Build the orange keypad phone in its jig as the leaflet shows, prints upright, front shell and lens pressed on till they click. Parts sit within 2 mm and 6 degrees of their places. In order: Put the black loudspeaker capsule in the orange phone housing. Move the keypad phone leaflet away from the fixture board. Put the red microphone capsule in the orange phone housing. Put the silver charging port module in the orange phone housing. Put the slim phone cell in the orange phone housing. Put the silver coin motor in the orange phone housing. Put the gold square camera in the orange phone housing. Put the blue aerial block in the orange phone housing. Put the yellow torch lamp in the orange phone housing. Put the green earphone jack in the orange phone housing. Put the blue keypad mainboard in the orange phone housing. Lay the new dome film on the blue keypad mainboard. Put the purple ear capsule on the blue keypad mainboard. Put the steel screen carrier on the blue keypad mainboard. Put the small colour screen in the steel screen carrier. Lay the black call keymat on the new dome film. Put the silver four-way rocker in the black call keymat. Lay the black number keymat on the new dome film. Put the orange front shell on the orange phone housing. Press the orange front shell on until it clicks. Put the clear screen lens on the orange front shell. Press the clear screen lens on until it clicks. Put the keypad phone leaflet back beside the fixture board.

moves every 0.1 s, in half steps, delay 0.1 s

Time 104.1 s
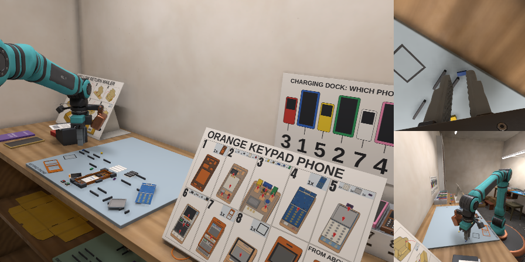C516 R380615564500600500491500600019

hold
R500498500500500500500
hold
R500502496
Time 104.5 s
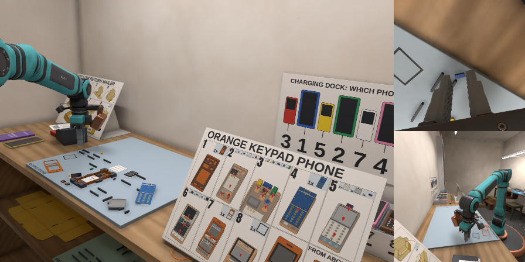C516 R380615565500600500492500600019

R500514496
R500524496500498500500
R500528498
R500526498
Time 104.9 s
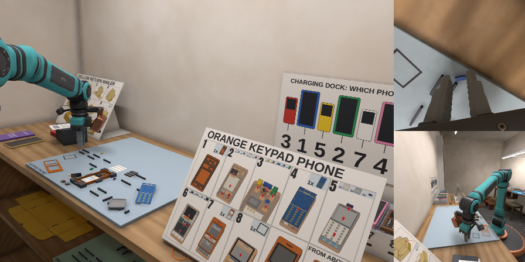C516 R380618565500600500491500600019

R500518498
R500510498
hold
hold
